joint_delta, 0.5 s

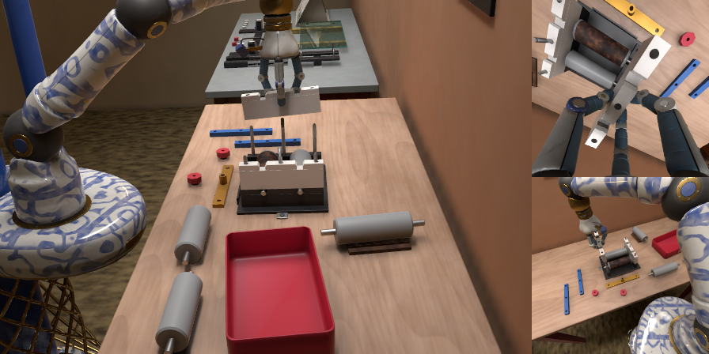R joints -15 45 62 69 -42 90 -40, 436 373 191, 4 -8 -100, -34 94 -8, 21, tips 0 -19 150, 15 11 146, -15 10 146. Torso joints 467. Base. Camera 934 -810 627, -38 81 -44, 92 39 -6

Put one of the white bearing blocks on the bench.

R479507496465502525494485t500522490i495486495m505485495 B500500500
